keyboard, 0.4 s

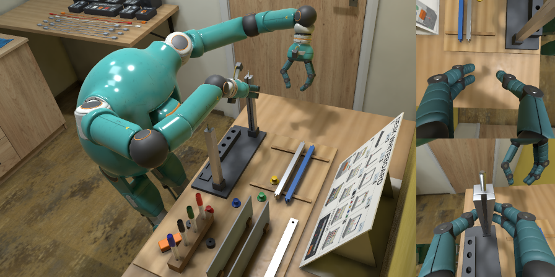R 35 752 1099, 42 58 69, 86 -2 -51, 17, tips 0 -18 145, 12 16 146, -12 16 146. L 204 796 1160, -19 91 -38, -87 2 49, 37, tips 0 28 145, 12 -27 146, -12 -27 146. Base. Camera 980, -9 65 75, 99 14 0

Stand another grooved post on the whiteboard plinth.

R> f4 x15
